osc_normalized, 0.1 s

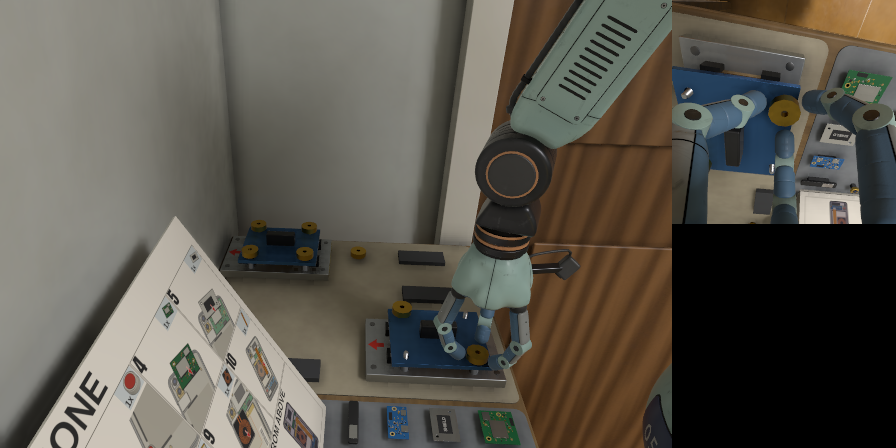R 286 -85 58, 0 0 -100, 34 94 0, 35, tips 0 -25 147, 22 13 147, -22 13 147. Base. Camera 448 419 519, 4 -86 -50, -100 -5 2

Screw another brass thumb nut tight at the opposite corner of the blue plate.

[0.001, -0.001, -0.010, 0.001, 0.000, 0.352, 0.51, 0.000, 0.000, 0.000, 0.000, 0.000, 0.000, 0.000, 0.000, 0.000, 0.000, 0.000, 0.000]
